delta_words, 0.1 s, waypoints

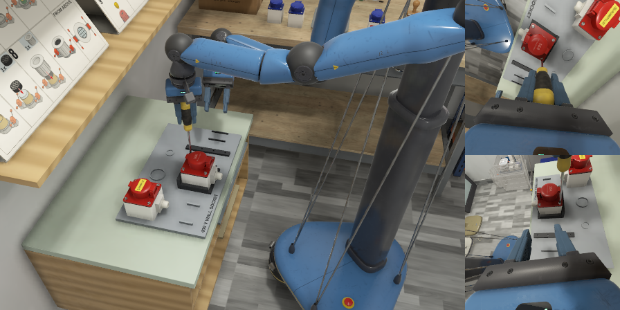R -59 861 1105, -8 64 -76, -99 0 11, 47. L -137 797 979, 0 100 0, -100 0 -8, 30. Base. Camera 1025, -1 69 72, 100 1 0

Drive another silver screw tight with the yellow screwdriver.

R left 1 near 1 tipaway 0 L down 1 cw 15 close 30 B500500500
